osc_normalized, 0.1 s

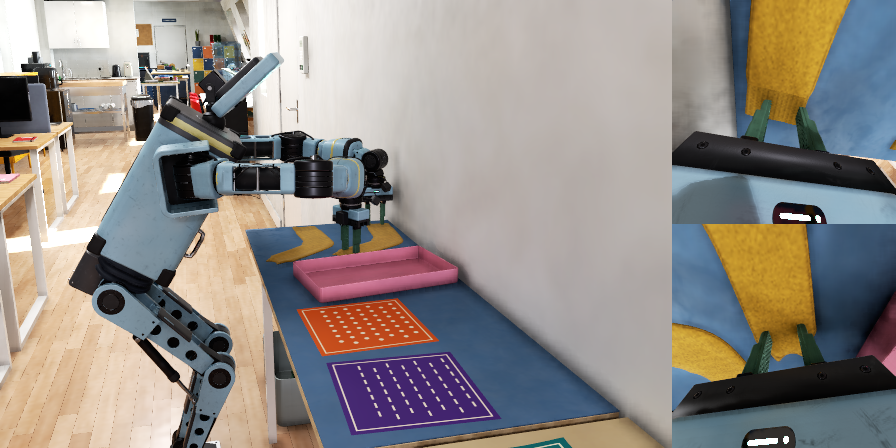R 512 -167 19, -1 -1 -100, 49 -87 1, 36. L 658 103 21, 1 -1 -100, -100 4 -1, 36. Base. Camera 104 -1976 589, 19 95 -26, 98 -20 -1

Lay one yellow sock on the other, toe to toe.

[0.000, 0.000, -0.010, 0.000, 0.000, 0.000, 0.34, 0.001, 0.000, -0.008, 0.000, 0.000, 0.000, 0.35, 0.000, 0.000, 0.000]
